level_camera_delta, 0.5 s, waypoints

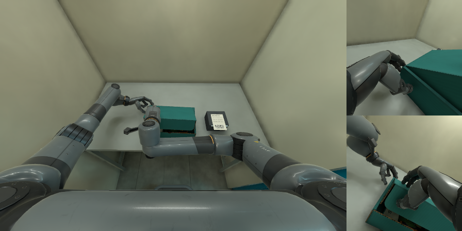R -117 511 351, -12 94 32, 6 -32 95, 47, tips 17 15 123, 27 79 124, 6 79 124, -13 40 67. L -164 607 488, 67 61 -42, -55 3 -84, 51, tips 17 -13 124, 27 -81 124, 6 -80 124, -13 -40 67. Base. Head 0 54. Camera 678, 0 81 58, 100 0 0

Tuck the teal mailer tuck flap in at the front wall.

R500510506498501500486t500506500i500500500m500500501r500500500 L499500498500501500485t500499500i499510500m500500500r500500499 B500500500
